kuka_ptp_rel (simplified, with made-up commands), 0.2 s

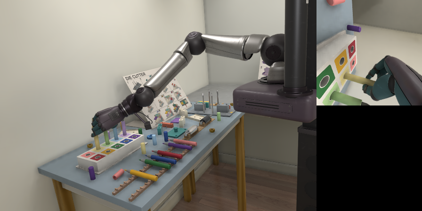R joints -8 81 59 88 3 -23 -137, 514 526 111, 77 34 -53, -38 92 4, 4, tips 15 34 124, 16 60 125, 6 45 63, -10 43 56, -22 42 51. Torso joints 734. Base. Camera -356 853 420, 78 -58 -25, -61 -78 -11

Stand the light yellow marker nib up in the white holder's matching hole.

PTP_REL {A1 0.17, A2 1.03, A3 0.31, A4 -0.26, A5 -0.43, A6 -0.13, A7 -0.60}
GRIP(0.0)
